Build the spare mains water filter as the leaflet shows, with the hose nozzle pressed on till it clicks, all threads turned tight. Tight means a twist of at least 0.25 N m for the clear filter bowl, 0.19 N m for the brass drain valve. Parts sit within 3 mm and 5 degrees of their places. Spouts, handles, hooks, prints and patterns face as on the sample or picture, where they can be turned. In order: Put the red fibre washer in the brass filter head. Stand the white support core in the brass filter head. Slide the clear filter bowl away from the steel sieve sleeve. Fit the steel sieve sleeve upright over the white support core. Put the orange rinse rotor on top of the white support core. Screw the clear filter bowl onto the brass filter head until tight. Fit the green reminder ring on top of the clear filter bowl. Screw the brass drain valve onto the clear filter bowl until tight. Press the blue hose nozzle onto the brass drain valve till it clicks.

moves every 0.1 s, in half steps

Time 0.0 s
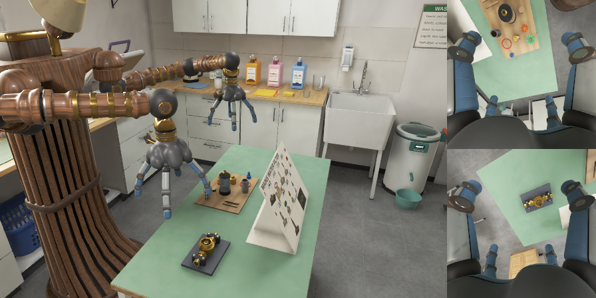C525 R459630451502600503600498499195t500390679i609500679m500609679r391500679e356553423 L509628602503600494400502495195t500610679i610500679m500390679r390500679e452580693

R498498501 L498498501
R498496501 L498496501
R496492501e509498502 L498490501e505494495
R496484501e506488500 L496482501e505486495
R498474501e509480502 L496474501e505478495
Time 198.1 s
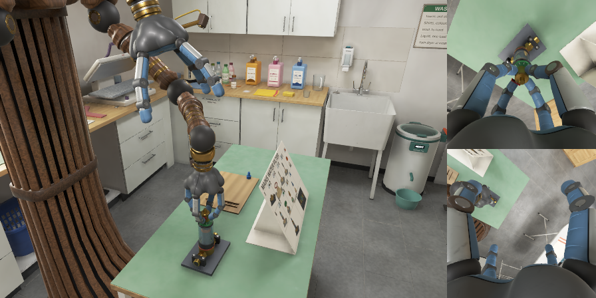C525 R473547419530594485450503414195t500390679i609500679m500609679r391500679e357476384 L482661464500600500547500588031t500523678i522498679m498473679r479500678e453582564

L496496507500602500500
L496496507500602500500i474504484m503527485r524499485
L496496507500600500500e524470496
L498496507501598502500
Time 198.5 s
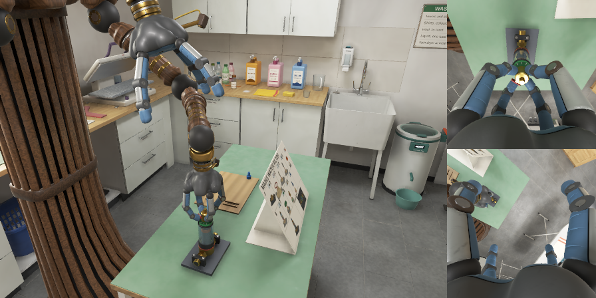C525 R473547419530594485450503414195t500390679i609500679m500609679r391500679e357476384 L482661464501600500592499539031t500524678i522498679m498473679r479500678e457577566

L498496507501598502500
L498496509500598500500
L498496509500598500500
L500496508500598500500i474504485m504527485r524498485e516472492
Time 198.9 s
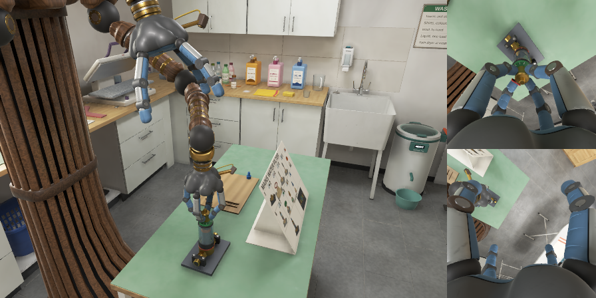C525 R473547419530594485450503414195t500390679i609500679m500609679r391500679e357476384 L482661464500600500591500458031t500524678i522499679m498473679r479500678e461572566

L500496508500598500500e516470490
L500496506500596500500e521460486
L502496506501584502500e521456484
L502496506501568502500
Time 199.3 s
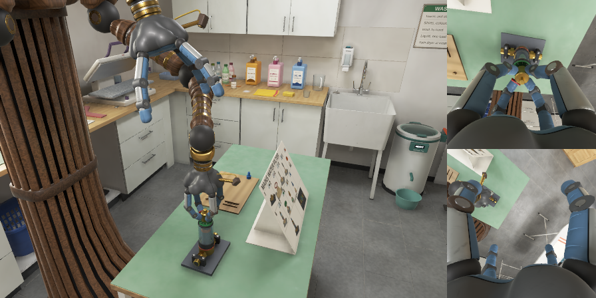C525 R473547419530594485450503414195t500390679i609500679m500609679r391500679e358476384 L482661465500600500544500410031t500524679i522499679m499473679r479500678e466564565

L502496506500538500500
L502496506500512500500t499481489r523497486
hold
hold
L499498504500500500500
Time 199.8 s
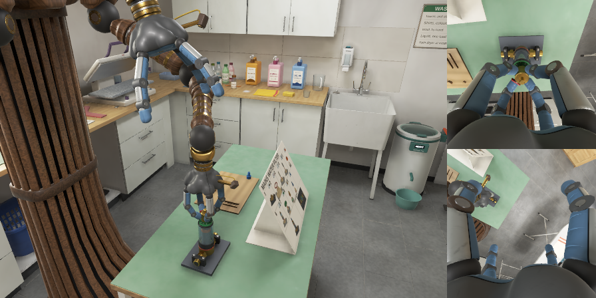C525 R473547419530594485450503414195t500390679i609500679m500609679r391500679e358476384 L482661465500600500534500406031t500524678i523499679m499473679r479500678e466563565

hold
hold
hold
L499496504t499483491i477503487m503523488r520497489
L502496506500496500500t500493497i490501496m501510496r508499496
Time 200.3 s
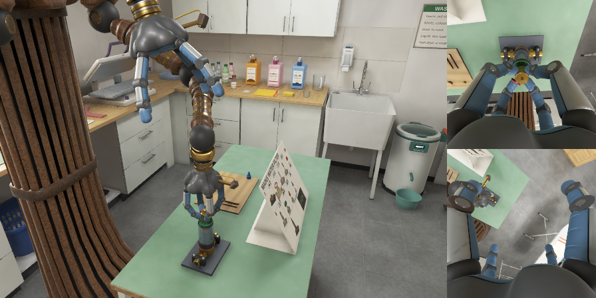C525 R473547419530594485450503414195t500390679i609500679m500609679r391500679e358476384 L482661465500600500533500406031t500524678i523499679m499473679r479500678e466563565

Lt500501500i501500500m500499500r499500500
L502496506500496500500t500501500
Lt500501499i502500499m500498499r499500499
L501496504500492500500t500501499i502500499m500498499r499500499
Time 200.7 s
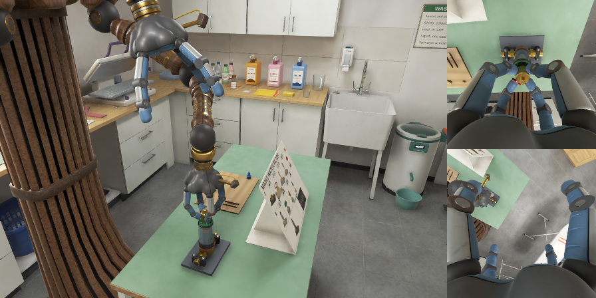C525 R473547419530594485450503414195t500390679i609500679m500609679r391500679e358476384 L482661465499600500535500406036t500527679i524499679m498471679r476501679e466563566

L501496504500470500500t500503499i505500500m500496500r496500499
L499496502500442500500t500510500i512500501m501490501r487499500
L498496501500422500500t500511500i511501500r485500499
L497498503500410500500t500507500m501495500r488500500e487516491
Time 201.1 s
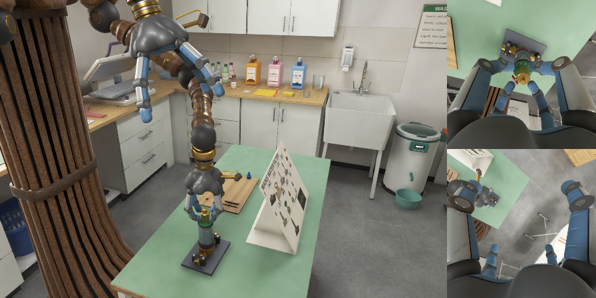C525 R473547419530594485450503414195t500390679i609500679m500609679r391500679e358476384 L483661465499600500567500426052t500536679i533499679m499464679r466500678e465566566

L497498503499404498500t500502500r496500501
L499498502499402498500r501500501
L497500503500404500500
L499498502500404500500e487516489
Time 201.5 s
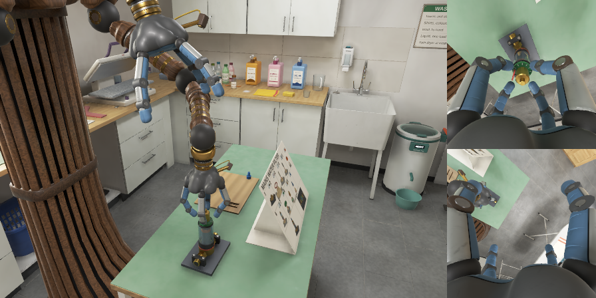C525 R473547419530594485450503414195t500390679i609500679m500609679r391500679e357476384 L482661465500600499600500499056t500538679i537500678m499463679r462500679e462571567

L497498503500404500500
L499498502500404500500
L497500505500402500500
L499498504500400500500e485516490
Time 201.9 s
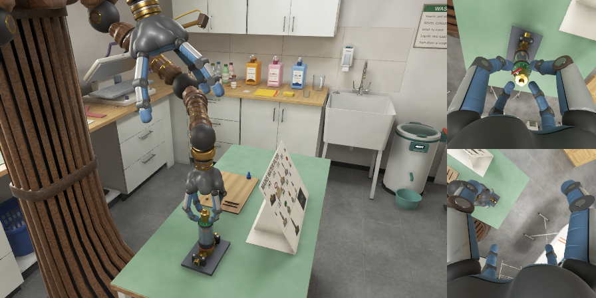C525 R473547419530594485450503414195t500390679i609500679m500609679r391500679e357476384 L482661465500600499574501567055t500538679i537500678m499463679r463500679e458576567

L497498503500398500500
L499498502502398499500
L497500503502400499500
L499498502499400498500
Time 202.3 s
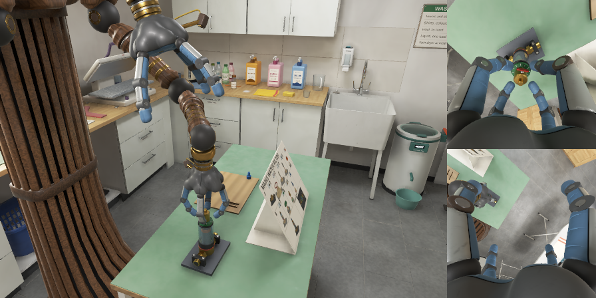C525 R473547419530594485450503414195t500390679i609500679m500609679r391500679e357476384 L482661465500600500506500600055t500538679i537500678m499463679r463500679e454581566

L497500503499398498500e480516489
L497500503500398500500
L499498502500400500500
L499498504500400500500
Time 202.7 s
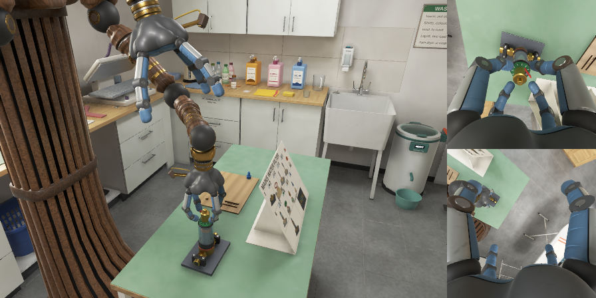C525 R473547419530594485450503414195t500390679i609500679m500609679r391500679e358476384 L482661465500600500434499575055t500538679i537500678m499463679r463500679e449585564

L499498502499398498500e482512486
L497498503499398498500
L499498502499400498500
L497500503500400500500
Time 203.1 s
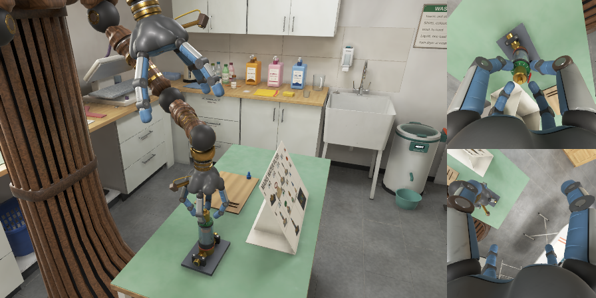C525 R473547419530594485450503414195t500390679i609500679m500609679r391500679e358476384 L482661465500600500402500517055t500538679i537500678m499463679r463500679e444590563

L499498504500408500500
L497498503500422500500e488504487
L499498502499448498500
hold
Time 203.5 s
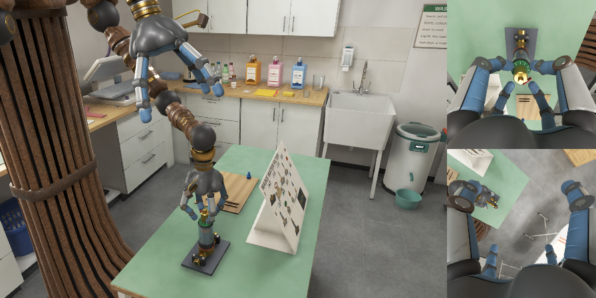C525 R473547419530594485450503414195t500390679i609500679m500609679r391500679e358476384 L482661465500600500409500459055t500538679i537500678m499463679r463500679e440592561

hold
hold
Lt500496500i496500500m501505500r505500500
hold
Lt500496500i496500500r505500500
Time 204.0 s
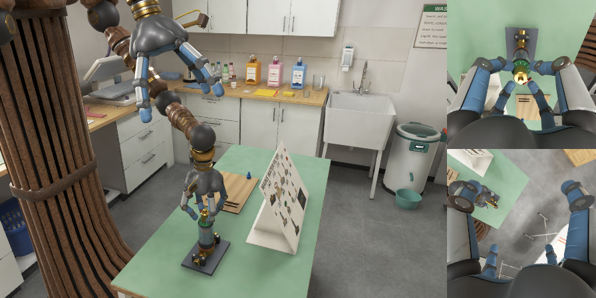C525 R473547419530594485450503414195t500390679i609500679m500609679r391500679e358476384 L482661465500600500408500460050t500535679i534500679m500466679r466500679e440592561

L499498504500502500500t500496500i496500500m500505500r505500500
Lt500496500i496500500m500505500r505500500
Lt500496500i496500500m500505500r505500500
L497498503500502500500t500496500i496500500m500505500r506500500
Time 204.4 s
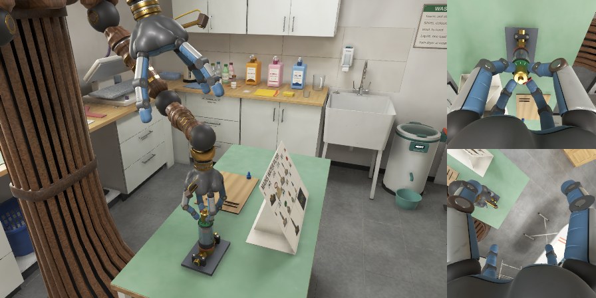C525 R473547419530594485450503414195t500390679i609500679m500609679r391500679e358476384 L482661465500600500408500461041t500531679i531500679m500470679r470500679e440592561

Lt500496500i496500500m500505500r505500500
Lt500496500i496500500m500505500r501500500
L499498502500502500500t500496500i500499500m500505500r500500499
Lt500496500i501500500m500505500
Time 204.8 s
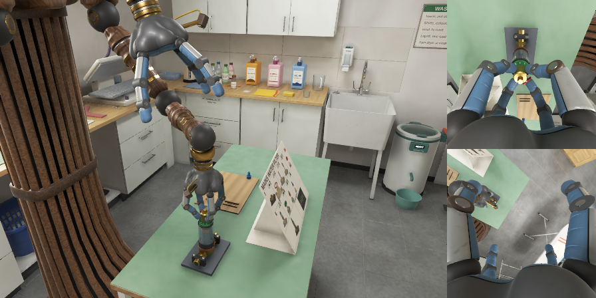C525 R473547419530594485450503414195t500390679i609500679m500609679r391500679e358476384 L482661465500600500408500462031t500526679i528500679m500476679r473500680e440592561

L499498502500506500500t500496500m500506499
L499498502500528500500t500499500i498500499m500502499r503500499
L499498504500556500500t500494497i488500495m500512494r513500495
L501498504500580500500t500487492i478500489m501521487r522500488
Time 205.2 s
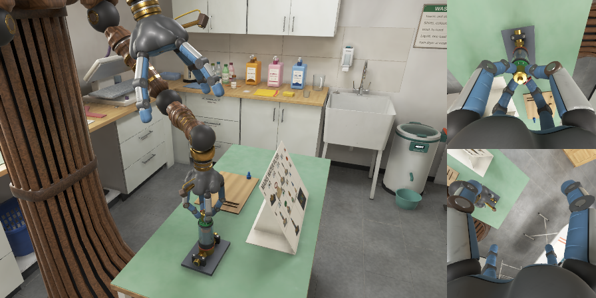C525 R473547419530594485450503414195t500390679i609500679m500609679r391500679e358476384 L482661465500600501401500483026t500523679i527500679m499477680r473500679e441591562

L501498502498594501500t500483490i474500486m501528483r527499485e530476503
L501498502498600501500
L501496502500602500500t500485491m502526484
L501496502501602502500r525498486
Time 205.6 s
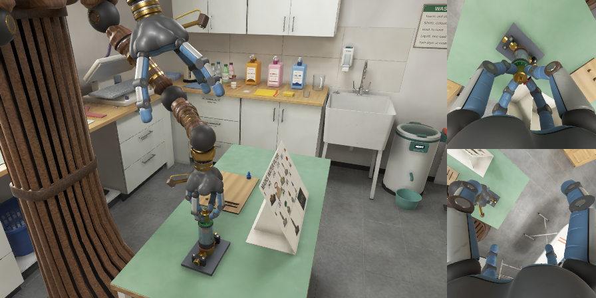C525 R473547419530594485450503414195t500390679i609500679m500609679r391500679e357476384 L483661465501600500411501546024t500522678i526500678m499478679r475501678e447588564

L498496501501602502500e528470497
L498496501500602500500
L497496503500602500500
L497496503501602502500
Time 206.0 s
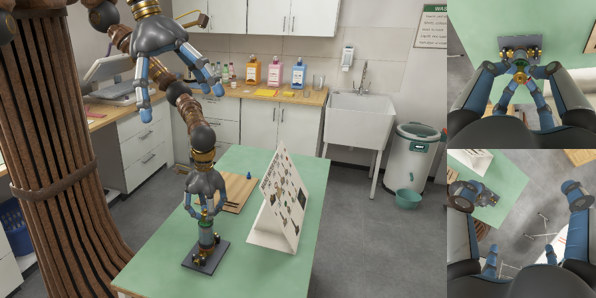C525 R473547419530594485450503414195t500390679i609500679m500609679r391500679e357476384 L483661464501600500478500598024t500521677i526499678m499478679r474500678e452583565

L497496503501602502500e525468493
L495496503500602500500
L495496503500602500500m503526484r525498486
L495496505501602502500
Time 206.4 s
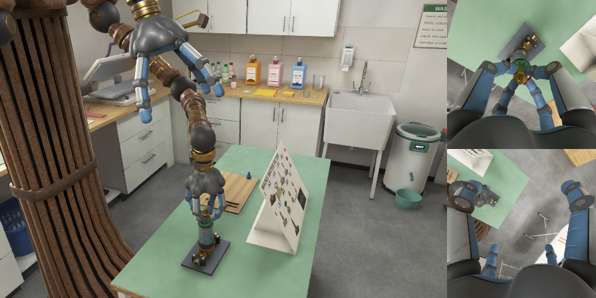C525 R473547419530594485450503414195t500390679i609500679m500609679r391500679e357476384 L483661464501600500544500590023t500522677i526500678m499478679r474500678e456578565

L495496505501600502500e520468491
L495496505500600500500
L496496507500598500500
L496496507502596499500
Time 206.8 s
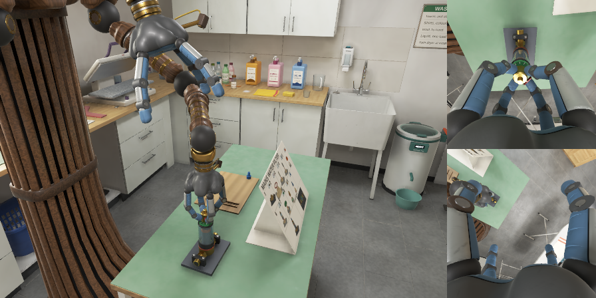C525 R473547418530594485450503414195t500390679i609500679m500609679r391500679e357476384 L483661463500600499594500534024t500522678i526500678m499478679r474501678e460573566

L496496507502596499500m504526484r525496486
L498496509500598500500e514472490
L498496509500598500500e516470492
L498496509500596500500
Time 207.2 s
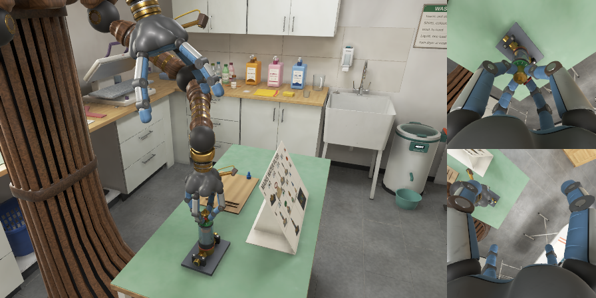C525 R473547419530594485450503414195t500390679i609500679m500609679r391500679e357476384 L482662463500600499588500453024t500522678i526500678m499479678r474500678e464567565

L500496508500596500500
L501496510500588500500
L503494510500576500500
L502496508500550500500
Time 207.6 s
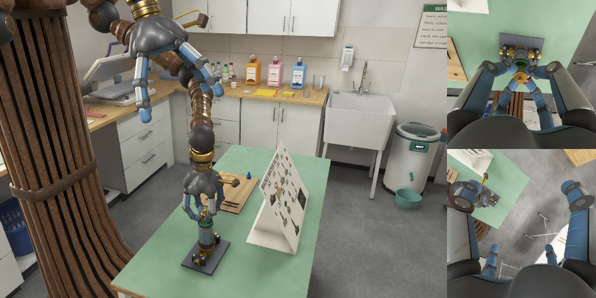C525 R473547419530594485450503414195t500390679i609500679m500609679r391500679e357476384 L481662464499600500541500409024t500522678i526501678m499479678r475500678e466564565

L502496508499520498500
hold
hold
L499498504500500500500
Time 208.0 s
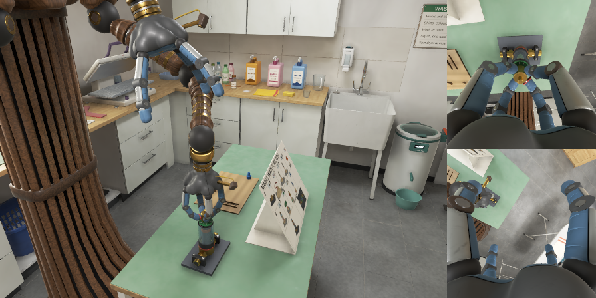C525 R473547419530594485450503414195t500390679i609500679m500609679r391500679e358476384 L481662464499600499532500405024t500522678i526501678m500479678r475500678e466564565

hold
hold
Li475498486m504526484
L499498502500500500500
hold
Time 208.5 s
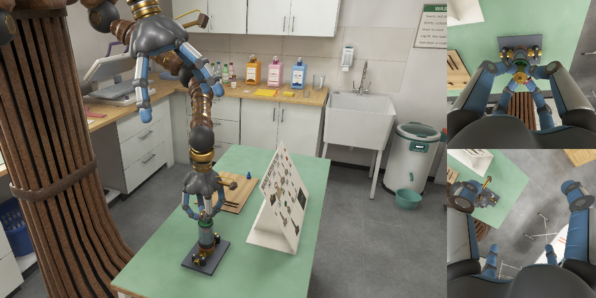C525 R473547419530594485450503414195t500390679i609500679m500609679r391500679e358476384 L481662464499600500531500405023t500522678i526501678m500479678r475500678e466564565

hold
hold
L502496506500498500500t499487493i477497488m503524486r522497488
L504494507500496500500t500494497i489499495m502511494r510499495
Lt500501500i500499500m500499500r501500500
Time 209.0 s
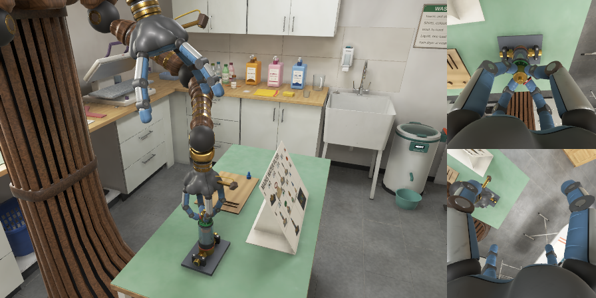C525 R473547419530594485450503414195t500390679i609500679m500609679r391500679e357476384 L481662464499600500532500405024t500522678i526501678m500479679r475500678e466564565

Li501500500r499500500
L503496505499498498500t500501500i502500500m500499500r499500500
L502496506499492498500t500502499m501498499r499500499
L501496504500470500500t500503500i504500500m501497500r498500499
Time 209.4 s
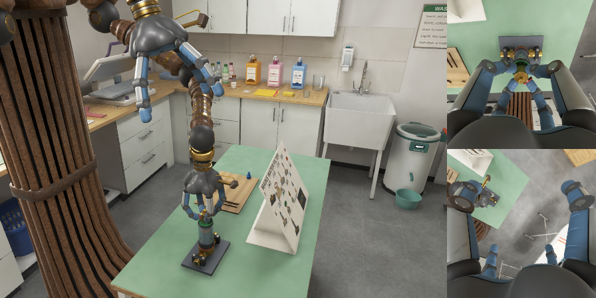C525 R473547419530594485450503414195t500390679i609500679m500609679r391500679e358476384 L482661464500600500537500407030t500526678i528501678m500476678r471500679e466564565

L501498504500444500500t500511500i510499500m500487500r491500499
L499498502500422500500t500512500m500487500r489500499
L497498503500408500500t500509500i506499500r489501499e488516493
L497498503500404500500m500495500r497500500
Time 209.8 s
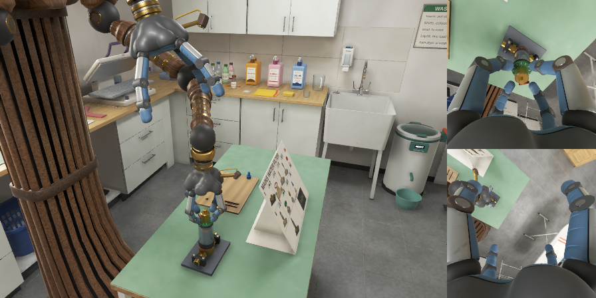C525 R473547419530594485450503414195t500390679i609500679m500609679r391500679e357476384 L482661464499600500584500446054t500537678i537500678m500464678r460500678e464567566

L497500503500404500500t500500501r501500501
L497500505500404500500r503500501
L499498504502402499500e485516491
L499498502502402499500
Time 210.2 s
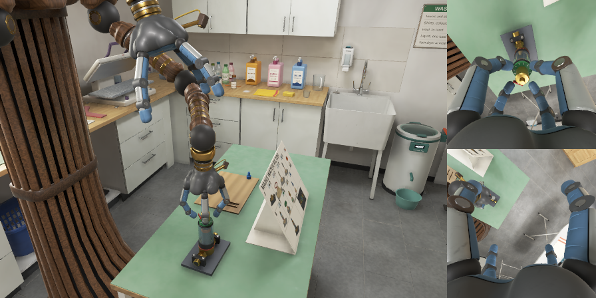C525 R473547419530594485450503414195t500390679i609500679m500609679r391500679e357476384 L482661464500600500599500517054t500537679i537500678m500463678r462500679e461573566

L496498501499404498500r501500500
L497500503499402498500
L499498502500400500500e482516488
L499498502500400500500
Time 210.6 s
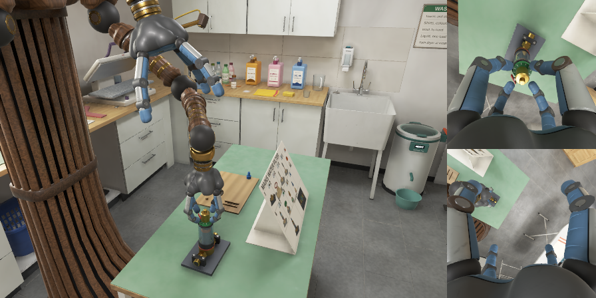C525 R473547419530594485450503414195t500390679i609500679m500609679r391500679e357476384 L482661464500600500568500573054t500537679i537500678m500463678r463500679e457578566

L499498504500400500500
L497500505500398500500
L497498503500398500500e480514487
L497498503501398498500
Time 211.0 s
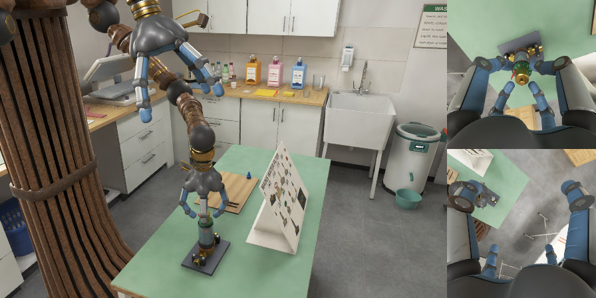C525 R473547419530594485450503414195t500390679i609500679m500609679r391500679e357476384 L482661464500600500487500599054t500537679i537500678m500463678r463500679e452583565

L499498502501398498500
L499500502500398500500
L499498502500400500500e482512486
L499498504499400498500
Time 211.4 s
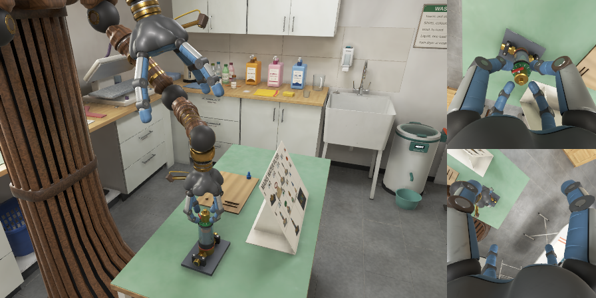C525 R473547419530594485450503414195t500390679i609500679m500609679r391500679e358476384 L482661464500600501422499562054t500537679i537500678m500463678r463500679e447587563

L499498504499398498500
L497498503500398500500
L497500503500398500500e481508484
L497500503499408498500
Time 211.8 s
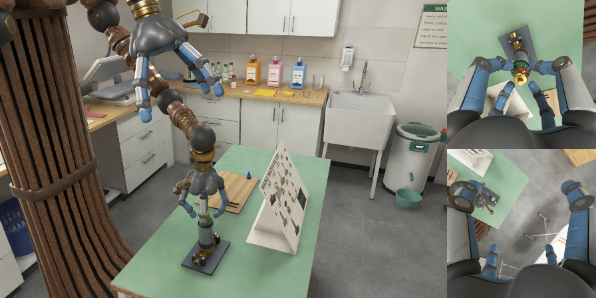C525 R473547419530594485450503414195t500390679i609500679m500609679r391500679e358476384 L482661464499600500401500490054t500537679i537500678m500463678r463500679e442591561

L499498504499424498500
L499496502500450500500
L499498502500478500500
hold
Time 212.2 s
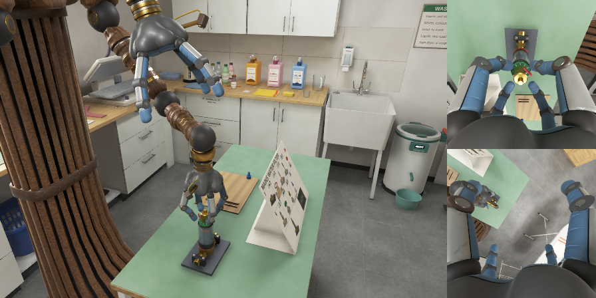C525 R473547419530594485450503414195t500390679i609500679m500609679r391500679e358476384 L482661464499600500409500459054t500537679i537500678m500463678r463500679e439593560

hold
Lt500499500
Lt500495500i496500500m500504500r505500500
L497498505500502500500t500495500
Lt500495500m500504500r505500500
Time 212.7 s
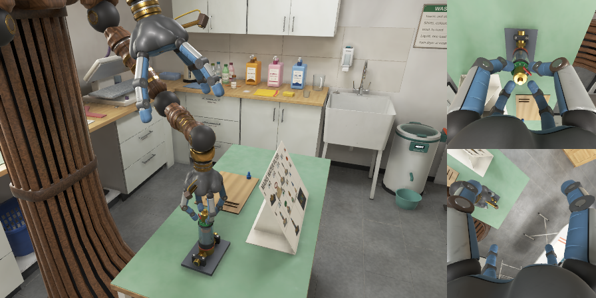C525 R473547419530594485450503414195t500390679i609500679m500609679r391500679e358476384 L482661464500600500408500460048t500533679i535500679m500465679r466500679e439593560

L499498502500502500500t500495500i496500500m500504500r505500500
Lt500495500i496500500m500504500r505500500
Lt500495500i496500500m500504500r505500500
L499498504499502498500t500500499i496500500m500504500r505500500
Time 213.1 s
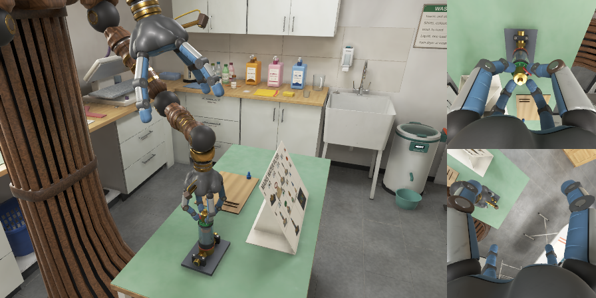C525 R473547419530594485450503414195t500390679i609500679m500609679r391500679e358476384 L482661464500600500408500461039t500528680i530500679m500470679r472500679e439593560

L499498504i496500500m500504500r505500500
L499498504500502500500i496500500m500504500r505500500
Li496500500m500505500r506500500
Li496500500m500505500r506500499
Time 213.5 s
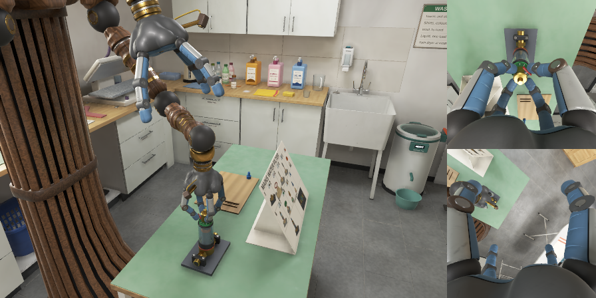C525 R473547419530594485450503414195t500390679i609500679m500609679r391500679e358476384 L482661464500600500407500463036t500530679i526500679m500474679r477500679e439593560

L499498502500506500500t500501500i495500500m500502500r506500499
L499498502500530500500t500495498i493500496m500508496r508500496
L497500505500556500500t500484492i478500487m500523487r524500486
L497500505500580500500t500474485i464500475m500537475r537499473e524482506
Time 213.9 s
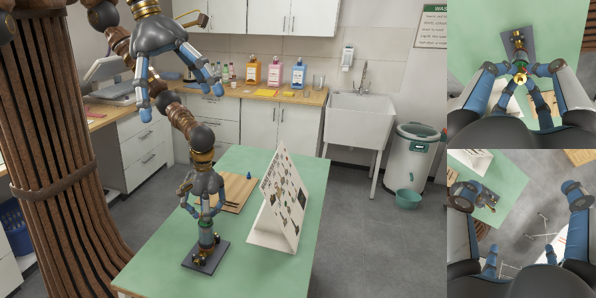C525 R473547419530594485450503414195t500390679i609500679m500609679r391500679e358476384 L482661465500600501400500492032t500528678i524500678m500476678r480500679e440592561

L499498504498596501500t500473484i461500472m500540472r540499470
L499496504499602502500m500540472
L499496504501602502500i462500473m501539472
L499496504500602500500e529472501
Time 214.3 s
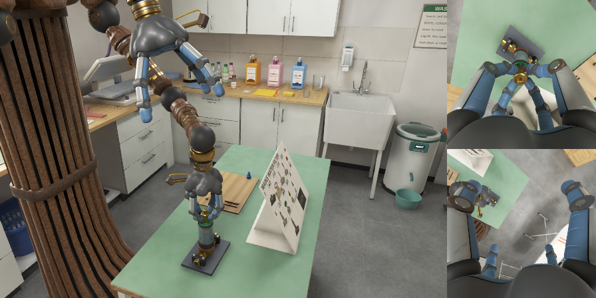C525 R473547419530594485450503414195t500390679i609500679m500609679r391500679e357476384 L482662465500600501423500563031t500527677i523500678m499476678r480500678e446589563

L497496505500602500500
L499496504500602500500
L499496504501602502500
L497496505501604502500e528470497
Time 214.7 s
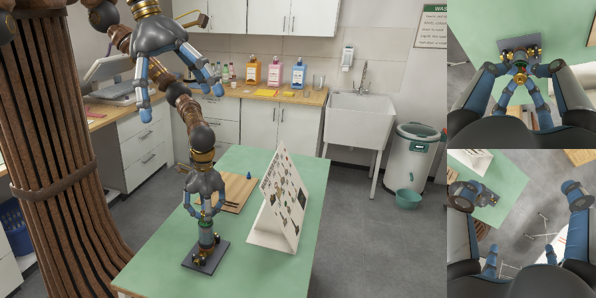C525 R473547419530594485450503414195t500390679i609500679m500609679r391500679e357476384 L483662465501600500489500599031t500527677i523499678m499476678r480500678e451584565

L497496505501602502500
L497496505501600502500
L497496505500598500500
L497496505500598500500e523468492
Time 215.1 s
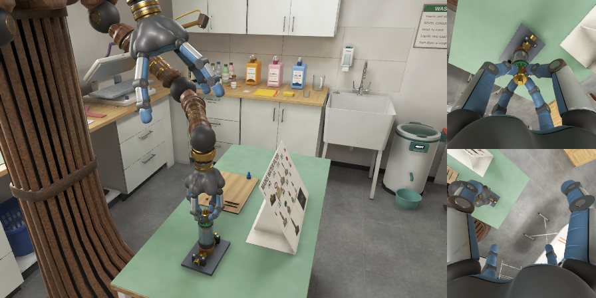C525 R473547419530594485450503414195t500390679i609500679m500609679r391500679e357476384 L483662464501600500553500585031t500527677i523499678m499476678r480500678e456579566

L497496505500598500500
L497496505501598502500
L497496505502598501500
L497496505502588499500
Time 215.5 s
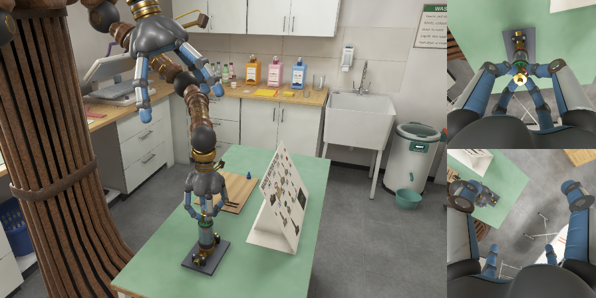C525 R473547419530594485450503414195t500390679i609500679m500609679r391500679e357476384 L483662464500600500597500526031t500527677i523499677m499476678r480501678e460574566

L498494507500574500500e514476490
L500494506500554500500
L500494506500534500500i463500474m503539472r539498471
L500494508500522500500
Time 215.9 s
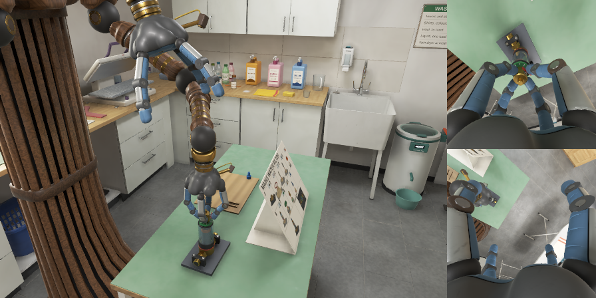C525 R473547419530594485450503414195t500390679i609500679m500609679r391500679e357476384 L483662464500600499599500483031t500527677i523499678m499476678r480501678e462571566

L500494506500518500500
L500494506502518499500
L500494506502520499500
L500494506500516500500
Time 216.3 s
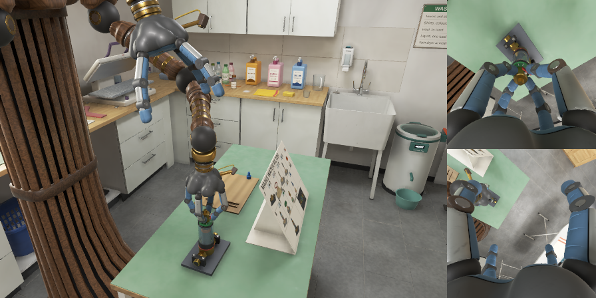C525 R473547419530594485450503414195t500390679i609500679m500609679r391500679e357476384 L483662464499600500595500468031t500527677i523499677m498476678r480501678e463570565

L500494508500510500500
L500494508502508499500
L500494506502508499500i464501475m505539472r539496471
L500494506499506498500
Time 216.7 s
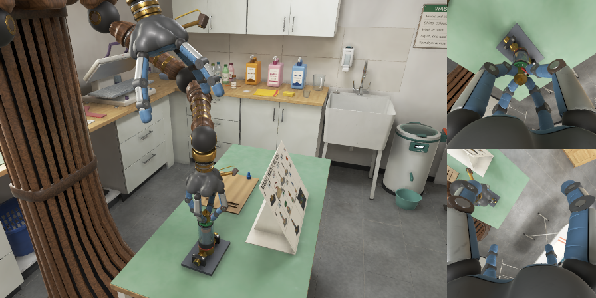C525 R473547419530594485450503414195t500390679i609500679m500609679r391500679e357476384 L483662464499600500592500462031t500527677i522499677m498476678r480501678e463569565

L500494506499506498500
L500494506502506499500
L500494506502508499500
L500494506500508500500
